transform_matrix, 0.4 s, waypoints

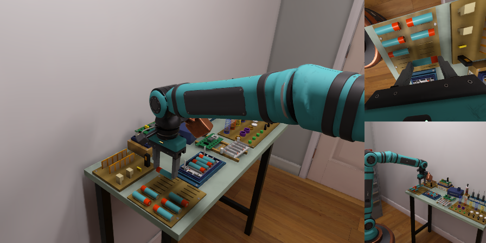R 698 -36 852, 0 1 -100, 99 15 0, 63. Camera 201 407 1348, 63 -64 -45, -69 -72 6
matrix: -0.149 0.989 0.003 0.698 0.989 0.149 0.005 -0.036 0.005 0.004 -1.000 0.852; gripper: 0.063

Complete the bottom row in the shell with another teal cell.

matrix: -0.148 0.989 0.003 0.688 0.989 0.148 0.003 -0.126 0.002 0.004 -1.000 0.905; gripper: 0.060
